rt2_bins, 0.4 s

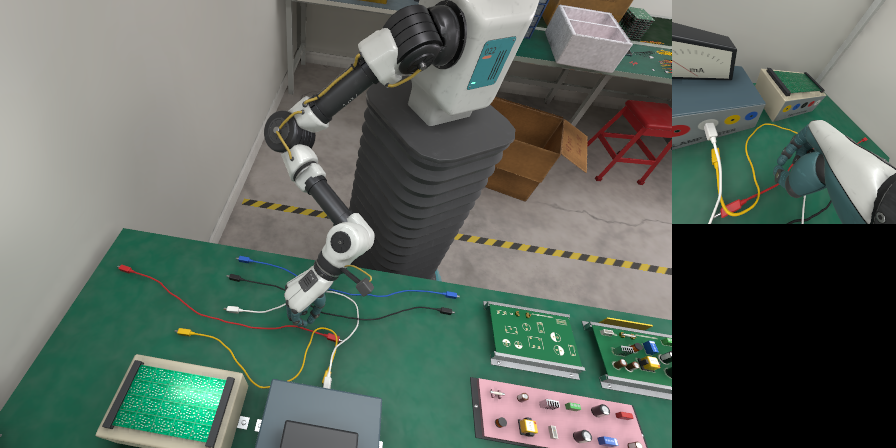R 296 -521 105, 18 -4 -98, 5 -100 5, 0, tips 16 38 122, 17 53 122, 6 43 73, -10 41 65, -21 39 59. Base. Camera 588 -650 870, -53 32 -78, 42 90 8

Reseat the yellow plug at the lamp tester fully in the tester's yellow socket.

0 127 143 119 118 131 187 238 127 119 131 126 138 132 128 128 130 128 128 129 128 128 129 128 128 128
